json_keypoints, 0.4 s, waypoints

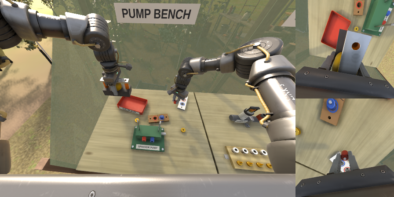R 580 -206 81, -1 1 -100, 74 67 0, 22. L 527 171 257, 0 0 -100, -100 9 0, 56. Base. Head 0 50. Camera 128 0 648, 64 0 -77, 0 -100 0
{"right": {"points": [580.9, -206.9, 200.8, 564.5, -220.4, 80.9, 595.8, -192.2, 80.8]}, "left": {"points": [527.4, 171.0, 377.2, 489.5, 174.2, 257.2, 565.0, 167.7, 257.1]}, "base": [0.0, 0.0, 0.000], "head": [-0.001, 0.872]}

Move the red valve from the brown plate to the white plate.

{"right": {"points": [632.0, -281.3, 180.6, 626.8, -289.9, 60.6, 637.3, -272.9, 60.6]}, "left": {"points": [527.3, 170.9, 378.9, 494.3, 173.6, 258.9, 559.8, 168.0, 258.8]}, "base": [0.2, 0.0, 0.000]}
